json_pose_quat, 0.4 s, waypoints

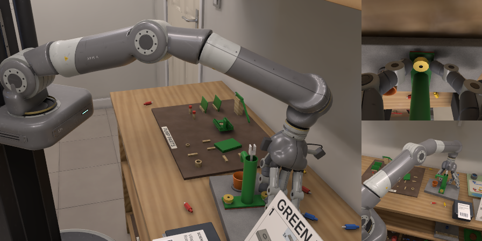R 749 23 61, -23 -11 -97, 43 -90 0, 26, tips 0 -27 175, 30 107 170, 0 23 177, -30 108 169. Camera 818 -793 675, -31 83 -46, 94 35 0
{"arm": {"position": [0.749, 0.023, 0.061], "rotation": [0.029, 0.967, 0.220, -0.127], "gripper": 0.026, "thumb": [0.000, -0.027, 0.175], "index": [0.030, 0.107, 0.170], "middle": [0.000, 0.023, 0.177], "ring": [-0.030, 0.108, 0.169]}}

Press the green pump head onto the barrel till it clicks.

{"arm": {"position": [0.749, 0.024, 0.060], "rotation": [0.037, 0.950, 0.283, -0.126], "gripper": 0.010, "thumb": [0.000, -0.020, 0.174], "index": [0.030, 0.124, 0.158], "middle": [0.000, 0.015, 0.175], "ring": [-0.030, 0.123, 0.158]}}
